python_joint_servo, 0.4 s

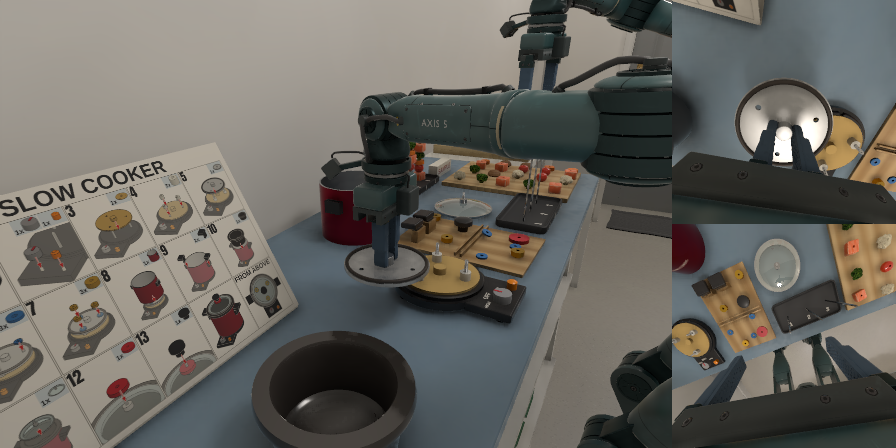R joints 111 9 -88 86 -69 97 -102, 416 27 286, 0 0 -100, 0 -100 0, 110. L joints 85 77 -88 88 89 -86 21, 438 488 100, 0 0 -100, 17 -98 0, 21. Torso joints 411. Base. Camera 73 949 399, 66 -64 -38, -71 -70 -4
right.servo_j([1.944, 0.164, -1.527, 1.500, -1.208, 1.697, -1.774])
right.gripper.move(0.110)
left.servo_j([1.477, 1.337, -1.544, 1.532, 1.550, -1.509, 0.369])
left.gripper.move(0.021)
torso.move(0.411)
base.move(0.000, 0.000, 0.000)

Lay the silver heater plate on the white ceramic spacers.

right.servo_j([1.942, 0.165, -1.529, 1.503, -1.210, 1.693, -1.773])
left.servo_j([1.505, 1.347, -1.577, 1.734, 1.550, -1.514, 0.561])
left.gripper.move(0.000)
torso.move(0.413)
